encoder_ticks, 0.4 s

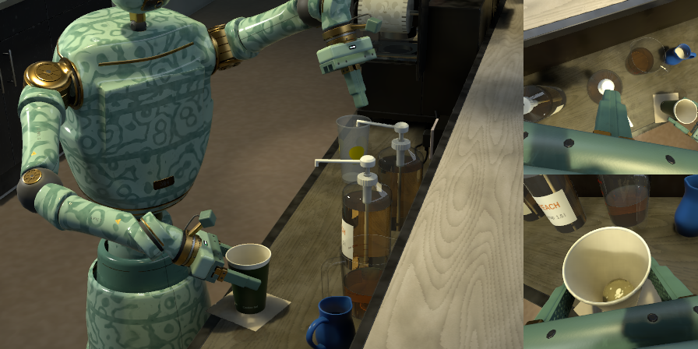R joints 74 32 -65 62 -78 52 -75, 693 -118 84, 38 79 -48, 90 -44 0, 86. L joints 129 22 -99 61 125 -100 71, 685 177 361, 45 0 -89, 3 -100 1, 0. Torso joints 253. Camera 1913 -942 964, -74 52 -42, 59 81 -4
2887,2409,1305,2755,1161,2638,1194,86,3519,2298,920,2740,3475,915,2851,0,253

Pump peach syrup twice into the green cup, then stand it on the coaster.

2887,2419,1305,2767,1161,2638,1200,110,3518,2298,920,2741,3475,916,2852,0,253
